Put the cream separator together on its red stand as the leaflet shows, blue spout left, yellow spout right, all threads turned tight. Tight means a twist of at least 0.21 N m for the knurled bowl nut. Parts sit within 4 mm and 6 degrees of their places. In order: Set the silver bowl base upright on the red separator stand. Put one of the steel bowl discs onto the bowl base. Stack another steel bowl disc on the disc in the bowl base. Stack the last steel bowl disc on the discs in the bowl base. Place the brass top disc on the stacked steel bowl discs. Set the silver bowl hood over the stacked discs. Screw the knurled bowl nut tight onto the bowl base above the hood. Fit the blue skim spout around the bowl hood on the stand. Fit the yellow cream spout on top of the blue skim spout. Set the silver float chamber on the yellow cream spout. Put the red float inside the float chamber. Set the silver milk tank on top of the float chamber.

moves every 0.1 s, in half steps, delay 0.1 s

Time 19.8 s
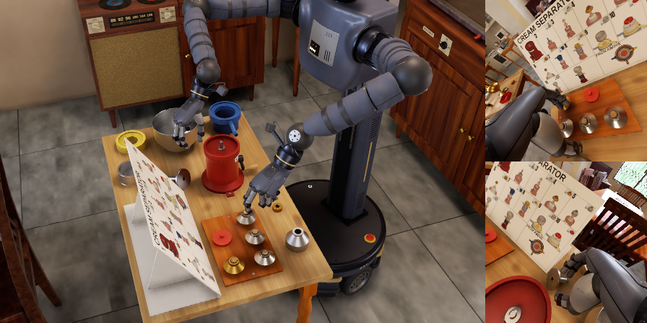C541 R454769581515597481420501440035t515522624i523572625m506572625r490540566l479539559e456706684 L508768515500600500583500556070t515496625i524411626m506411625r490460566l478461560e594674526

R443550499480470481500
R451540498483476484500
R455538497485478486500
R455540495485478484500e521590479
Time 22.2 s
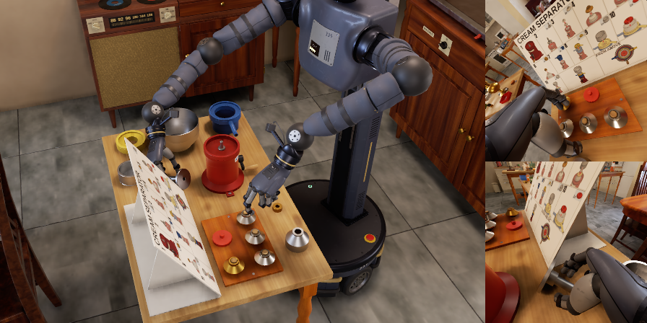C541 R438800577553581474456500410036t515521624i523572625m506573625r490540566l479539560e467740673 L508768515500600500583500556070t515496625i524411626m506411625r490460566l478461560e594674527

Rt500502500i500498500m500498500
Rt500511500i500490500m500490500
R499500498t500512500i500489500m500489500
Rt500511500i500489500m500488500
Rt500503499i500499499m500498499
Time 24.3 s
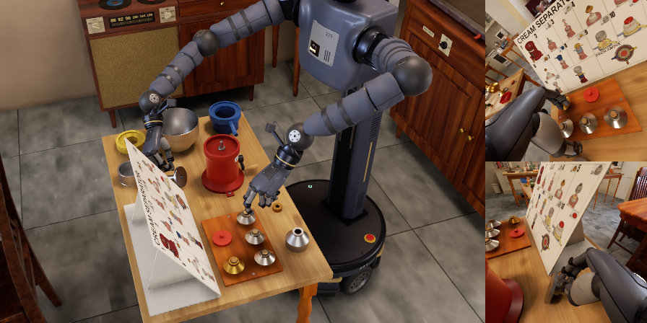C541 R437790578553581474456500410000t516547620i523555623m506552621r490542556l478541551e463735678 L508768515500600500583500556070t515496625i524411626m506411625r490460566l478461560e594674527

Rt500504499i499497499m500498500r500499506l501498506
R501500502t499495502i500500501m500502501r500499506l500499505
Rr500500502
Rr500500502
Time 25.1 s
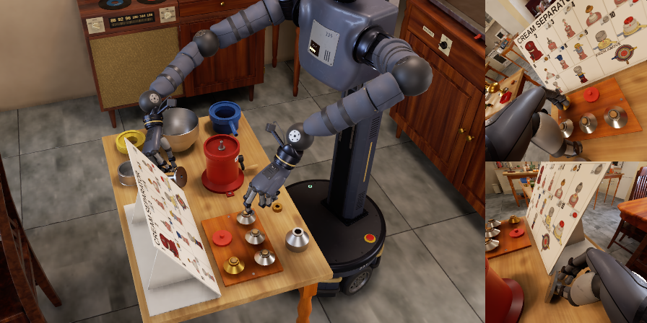C541 R437790579553581474456500410009t515534625i524561626m506556623r490540566l478539559e463735678 L508768515500600500583500556070t515496625i524411626m506411625r490460566l478461560e594674527

Rt501465497i493533496m501494460
Rt501477495i495520495m501500476
Ri495511497
Rm500501497
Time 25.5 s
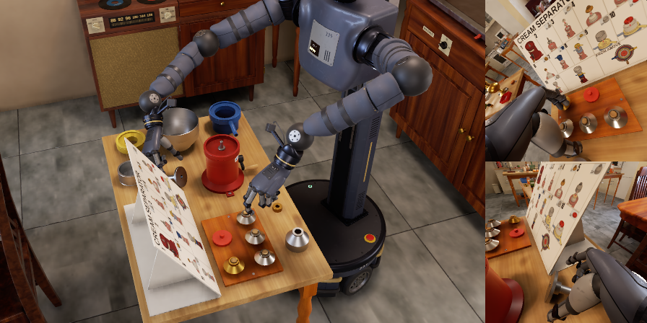C541 R437790579553581474456500410065t515492624i518602625m506542578r490540566l478539559e463735678 L508768515500600500583500556070t515496625i524411626m506411625r490460566l478461560e594674527

hold
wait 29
Rt500506502i500498501
R500500500498498501500t500517502i500490502
R500502500496496501500t500517501i500489501
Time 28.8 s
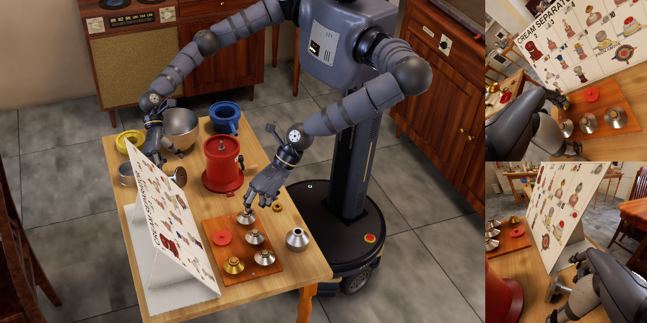C541 R437790578553581474456500410070t515489623i515605624m506543575r490540566l478539559e463735678 L508768515500600500583500556070t515496625i524411626m506411625r490460566l478461560e594674527

R502506499496494501500i500489500
R501508498497492503500t499510500i500494499
R501508498495492504500t500514500i500491499
R502508499493492504500t500509500i500488500
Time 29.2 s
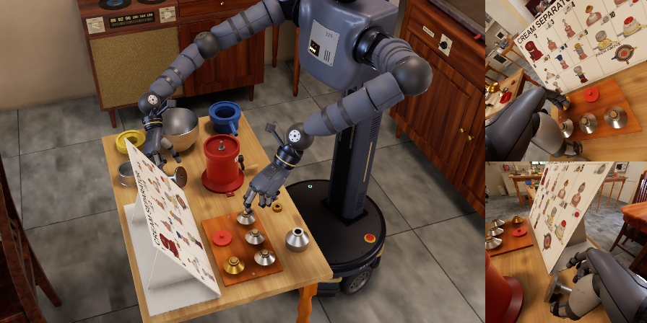C541 R437791578553581475460497408045t515507624i515591625m506543575r490540566l478539559e464736676 L508768515500600500583500556070t515496625i524411626m506411625r490460566l478461560e594674527

R502508499494492502500i500488500
R502508499498494501500t500502500i500495500
R503508497i500495500
R503508497t500502500i500496500
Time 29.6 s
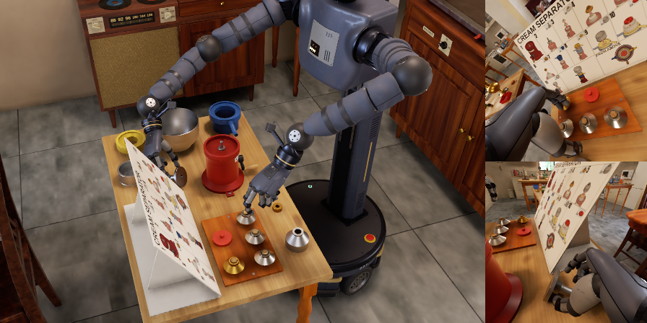C541 R437793578553581475465493406029t515516624i515578625m506543575r490540566l478539559e466738674 L508768515500600500583500556070t515496625i524411626m506411625r490460566l478461560e594674527

R506508498498500501500t500501500i500497500m500500499
R506510498t501509499i501490499m500500498r500500499l501500499
R506510498t500504500i500496500m500500499r500499500l501500500
R506508498t501512498i501488498m500500498r500500498l501500498
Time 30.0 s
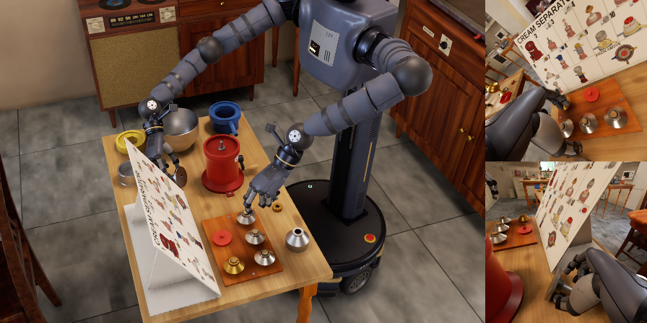C541 R438795577553581474466492406024t515519624i515574625m506543574r490540566l478539559e467739673 L508768515500600500583500556070t515496625i524411626m506411625r490460566l478461560e594674527

R505508496t499496500i499504500m500500501r500500501l500500501
R505508496
R506508498t499493501
R506506498
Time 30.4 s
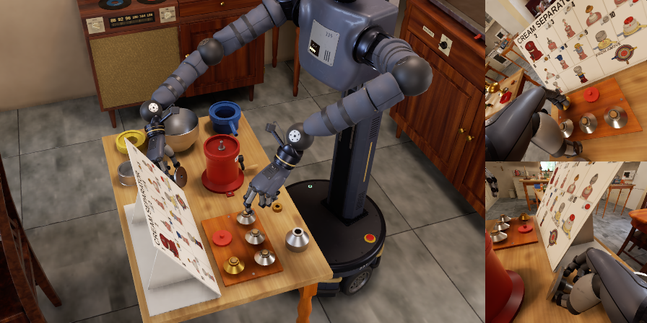C541 R440797577553581474466492406017t515524624i516569625m506543573r490540565l479539559e467740672 L508768515500600500583500556070t515496625i524411626m506411625r490460566l478461560e594674527

R504504499
R502502499
hold
hold
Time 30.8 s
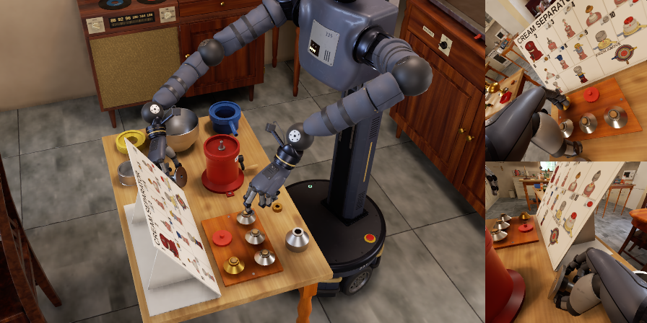C541 R441798576552581474466492406024t515519624i515574625m506543574r490540566l479539560e468741672 L508768515500600500583500556070t515496625i524411626m506411625r490460566l478461560e594674527

hold
Rt500509500i500493500
R502500499t500513500i500489500
Rt500512500i500489500
Rt500502500i500497500
Rt501505498i501496498m500500499r500500499l500500499
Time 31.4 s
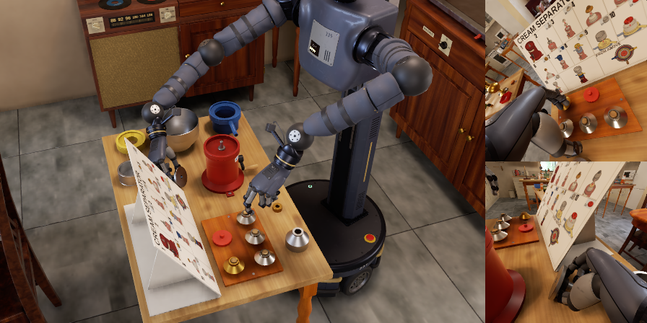C541 R441798576553581474466492406011t515529625i515566625m506543574r490540566l479539560e468741672 L508768515500600500583500556070t515496625i524411626m506411625r490460566l478461560e594674527

Rt501513496i502487496m500500497r500500497l500500497
Rt502520493i503481493l501500497
Rt502518494i503482494m500500497r500500497
Rt502520494i503481494m500500497r500500497l501501497
Rt502519494m500500497
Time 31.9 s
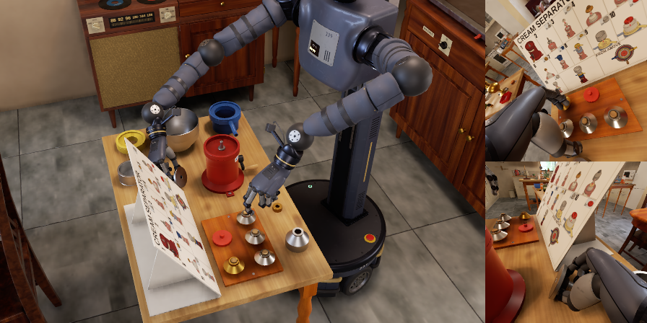C541 R441798576552581474466492406008t515530624i515565625m506543571r490540563l479539557e468741672 L508768515500600500583500556070t515496625i524411626m506411625r490460566l478461560e594674527

R500488500m500500497r500500497
R502478499i503480493m500500497r500500497l500500498
R500470500
R499466502m500500497r500501497l500500498
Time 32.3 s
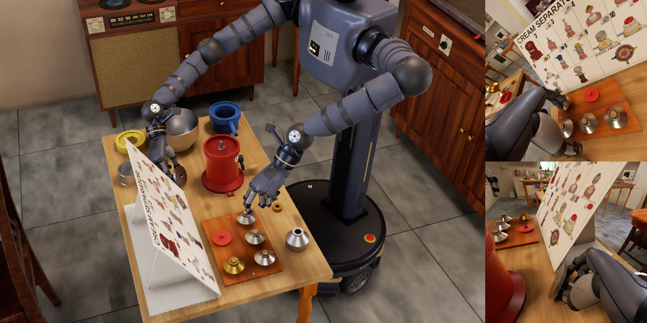C541 R441796576553581474466493406008t515531624i516565625m506543567r490540560l479540554e467740674 L507768515500600500583500556070t515496625i524411626m506411625r490460566l478461560e594674527

R499468502
R502474499
R500484500m500501498r499501499l500501499
hold
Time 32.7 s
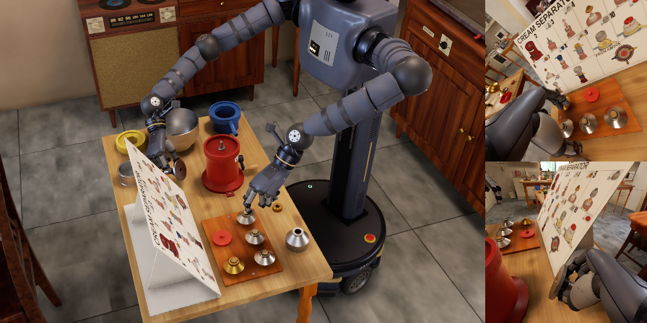C541 R441790576552581474466492406008t515531624i516565625m506543564r491541557l479540552e465738676 L508768515500600500583500556070t515496625i524411626m506411625r490460566l478461560e594674527

hold
Rm500501499r500501499l500501499
hold
R502494499501500504500
R502490499501498510500
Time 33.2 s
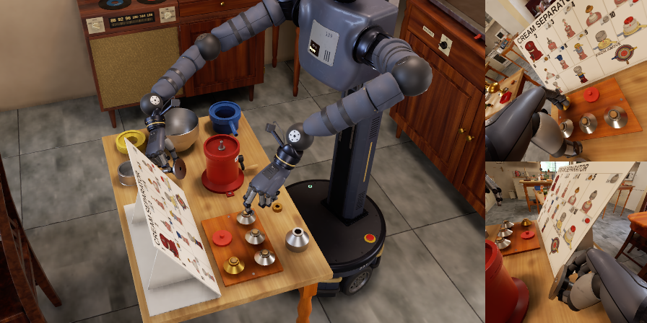C541 R441790576553581474466492406009t515531624i516565625m506545562r490542556l478542551e465738676 L508768515500600500583500556070t515496625i524411626m506411625r490460566l478461560e594674527

R502482501501498516500e484478517
R504476501502498520500e484474524
R506468500503498524500e482468524
R511464501505496530500
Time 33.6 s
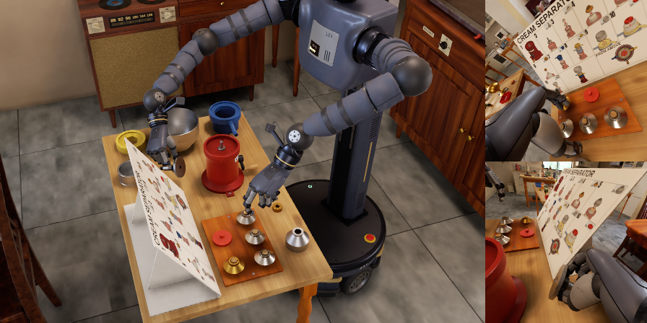C541 R441787576543587476468490406009t515531624i516565625m506545562r490542556l478542551e462734680 L507768515500600500583500556070t515496625i524411626m506411625r490460566l478461560e594674527

R513460500504494534500
R515460502503494537500
R518460503503496539500
R521460502505496538500
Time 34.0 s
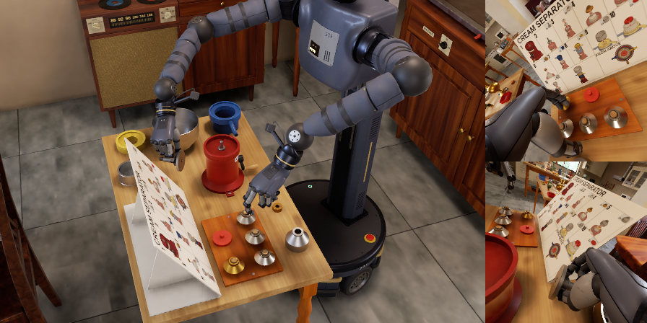C541 R442780576524595479474486405009t515531624i516565625m506545562r490542556l478542551e458724685 L508768515500600500583500556070t515496625i524411626m506411625r490460566l478461560e594674527

R523462501505496536500
R525466501505494536500
R528468502505494538500
R530470503505496538500
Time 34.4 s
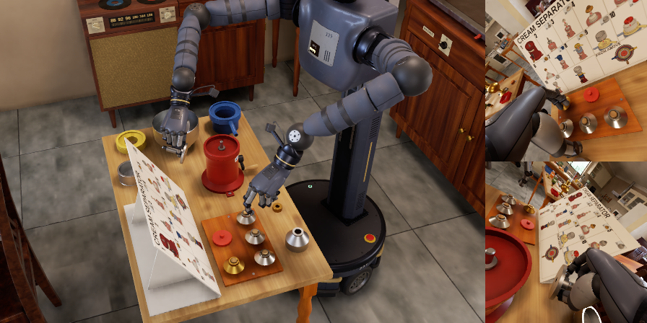C541 R447771577493598483483482403009t515531624i516565625m506545562r490542556l478542551e456714687 L508768515500600500583500556070t515496625i524411626m506411625r490460566l478461560e594674527

R532472503503496539500
R534474502503494539500
R534474502505494538500
R537476503505496538500
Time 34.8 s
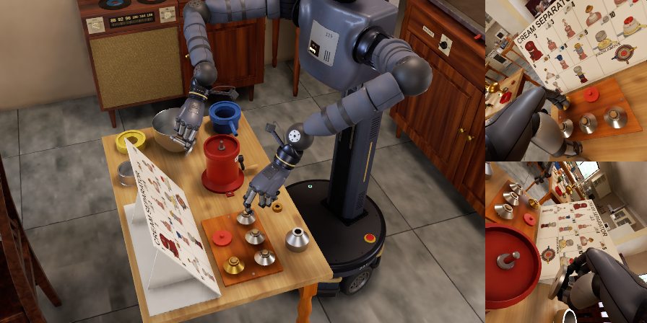C541 R453765577465593486492482402009t515530624i516565625m506545562r490542556l478542551e456711686 L508768515500600500583500556070t515496625i524411626m506411625r490460566l478461560e594674527

R539480503503496539500
R539484503503496539500e504492472
R539486505505494538500
R539486505505494538500
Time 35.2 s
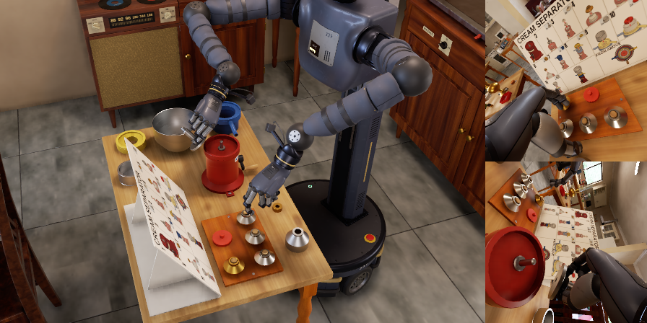C541 R460760578440579487500483401009t515530624i516565625m506545562r490542556l478542551e457710681 L508768515500600500583500556070t515496625i524411626m506411625r490460566l478461560e594674527

R541490504505496538500
R541492504505496538500
R541496504505496538500
R541498504505496538500
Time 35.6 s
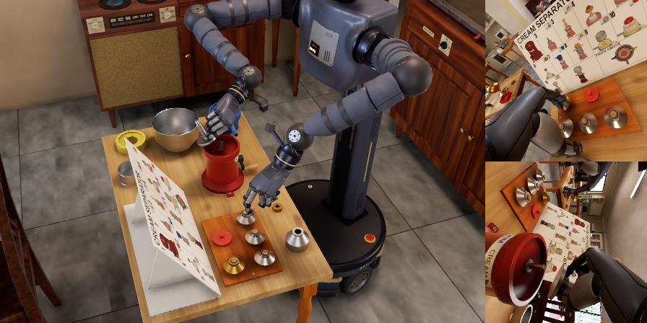C541 R468757579420558486508488401009t516530624i516565625m506545562r490542556l478542551e459710673 L508768515500600500583500556070t515496625i524411626m506411625r490460566l478461560e594674527

R539500505504496534500
R537502505504496532500e516502457
R531506505504496528500e519502459
R524508503503496522500
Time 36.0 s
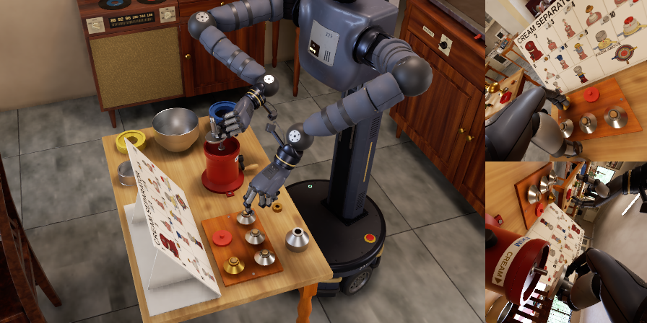C541 R476757580408535485514494401009t516530624i516565625m506545562r490542556l478542551e462711663 L508768515500600500583500556070t515496625i524411626m506411625r490460566l478461560e594674527

R513508502501498516500
R504508501502500512500e506518492
hold
hold
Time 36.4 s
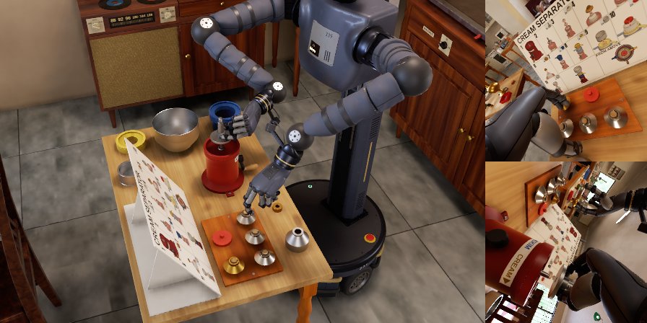C541 R479758580404522484516498401009t516530624i516565625m506545562r490542556l478542551e465714658 L508768515500600500583500556070t515496625i524411626m506411625r490460566l478461560e594674527

hold
hold
R502502501
R501506502e500518506
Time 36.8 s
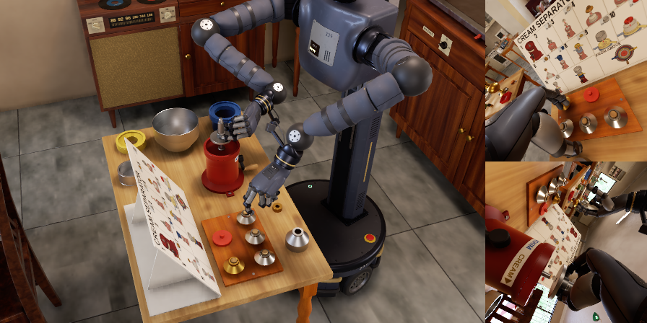C541 R479758580404522484516498401009t516530624i516565625m506545562r490542556l478542551e465714658 L508768515500600500583500556070t515496625i524411626m506411625r490460566l478461560e594674527

R501508502e499526511
R501508502e500524508
R501510502e500518506
R500510500
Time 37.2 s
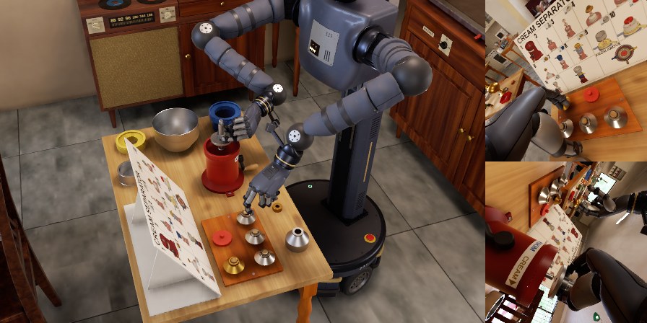C541 R479760581404522484516498401009t516530624i516565625m506545562r490542556l478542551e465719660 L508768515500600500583500556070t515496625i524411626m506411625r490460566l478461560e594674527

R502510499
R502508501
R501508502
R500510500e502518506
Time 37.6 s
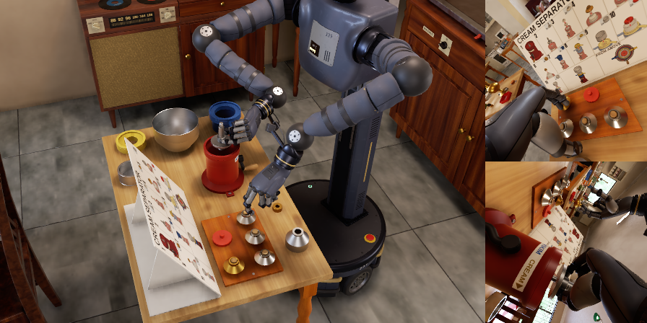C541 R480762581404522484516498401009t516530624i516565625m506545562r490542556l478542551e465721660 L508768515500600500583500556070t515496625i524411626m506411625r490460566l478461560e594674527

R500510500e502522508
R501510502e501522510
R501508502e502520508
R501510502
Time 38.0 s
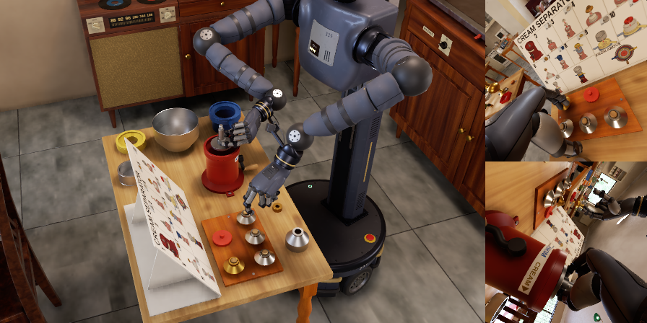C541 R479765581404522484516498401009t516530624i516565625m506545562r490542556l478542551e466725662 L508768515500600500583500556070t515496625i524411626m506411625r490460566l478461560e594674527

R500508500
R502508499
R502506501
hold
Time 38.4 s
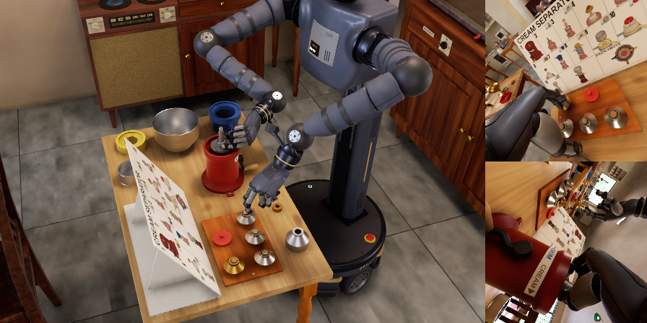C541 R479767581404522484516498401009t516530624i516565625m506545562r490542556l478542551e466727662 L508768515500600500583500556070t515496625i524411626m506411625r490460566l478461560e594674527

hold
hold
hold
hold
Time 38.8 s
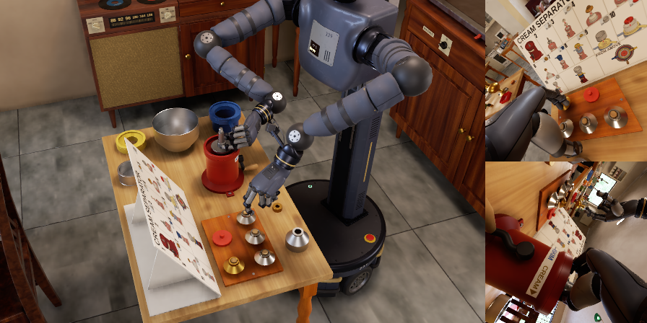C541 R479768581404522484516498401009t516530624i516565625m506545562r490542556l478542551e466727662 L508768515500600500583500556070t515496625i524411626m506411625r490460566l478461560e594674527

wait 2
Rt500510497i501490497 L504496501
Rt499500500i500499500 L509494501
Rt500498500i500501500 L517490501
Rt500497500i500503500 L525486501
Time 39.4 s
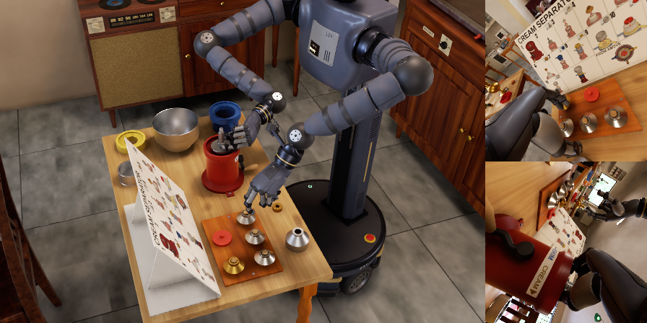C541 R479768581404522484516498401010t516530624i516565625m506545562r490542556l478542551e466727662 L508767515500600500583500556070t515496625i524411626m506411625r490460566l478461560e596674527

Rt500497500i500503500 L534482502
R502498501t500492500i500508500m500499503r500499502l500499501 L540478502
R511494503i500506500m500499506r500498506l501497503 L542476502
R525486505r500499505l500499504 L542476502
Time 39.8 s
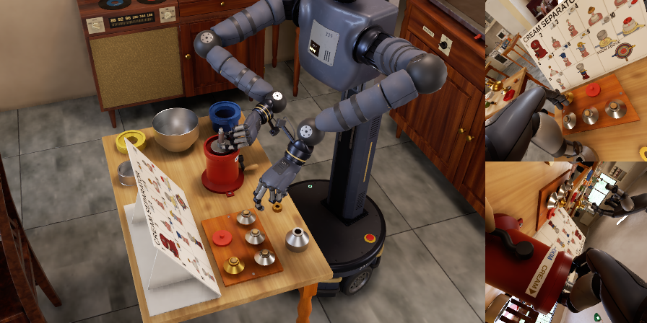C541 R480767581404522484516498401017t516525624i516570625m506545563r490542556l478542551e466727662 L515763515500600500583500556070t515496625i524411626m506411625r490460566l478461560e604673527

R544474507t499497500m500500506r500499503l500499503 L542476502
R557466510499500498500m500500506r500500502l500501504 L542476502
R553460509500500485500i499500500m500500505r500500502l501499504e512520492 L542476502
R536458508502502472500m500500503r500500502l501499504e502520508 L542476502
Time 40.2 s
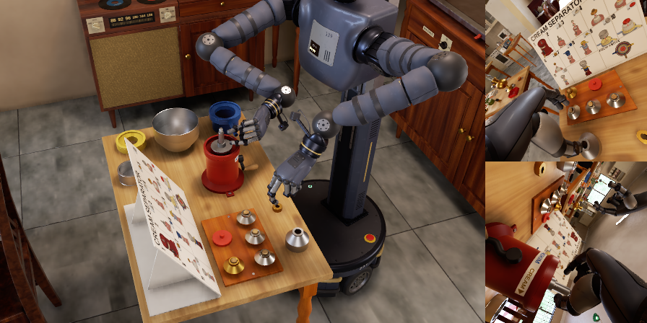C541 R488762582404523484516498401024t515520624i516574625m506544571r490540561l478540555e468728658 L525758515500600500583500556070t515496625i524411626m506411625r490460566l478461560e617673528

R514458506502502460500r500500502e493502517 L540476502
R497458503501502449500m500500501r500500502 L539478503
R482460501501502448500r500500502 L534480502
R471466502501502448500r500500502 L527484500
